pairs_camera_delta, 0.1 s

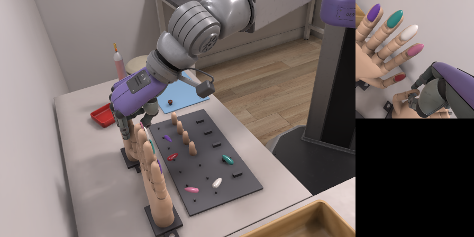R -85 26 608, -8 65 76, -91 27 -33, 0, tips 12 37 120, 16 64 123, 7 32 70, -8 28 64, -17 30 56. Base. Camera 1312, -11 -78 -61

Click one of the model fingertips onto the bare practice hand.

position x=-1 y=-3 z=-2 grip=+1 thumb thumb_x=+0 thumb_y=-1 thumb_z=+1 index index_x=+0 index_y=+0 index_z=+0 ring ring_x=+0 ring_y=+0 ring_z=-1 little little_x=+1 little_y=+0 little_z=+1 | base forward=+0 left=+0 turn_left=+0.0
